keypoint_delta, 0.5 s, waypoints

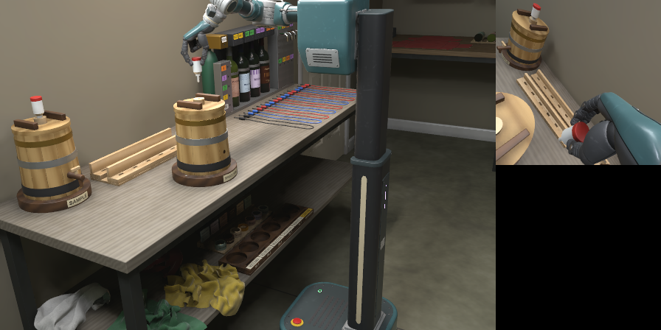R -188 320 1750, 0 100 -1, -98 0 18, 22, tips 15 27 124, 24 62 125, 6 65 125, -10 43 56, -22 42 51. Base. Camera 676, -2 37 93, 100 4 0

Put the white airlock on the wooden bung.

R517499385487501502516501496t501518495i499493498m500491497r500500500l501499500 B500500500
